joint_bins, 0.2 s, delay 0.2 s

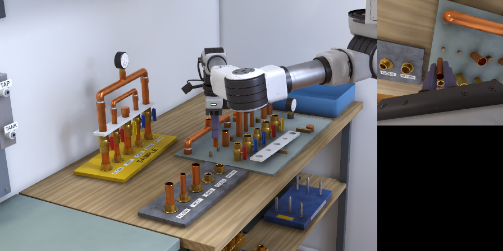R joints -60 85 94 115 96 88 100, 683 16 92, 0 -1 -100, 42 -91 1, 14. Torso joints 684. Base. Camera -157 1541 756, 49 -80 -34, -86 -51 -4

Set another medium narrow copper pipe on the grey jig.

105 129 128 133 127 128 145 0 129 128 128 128
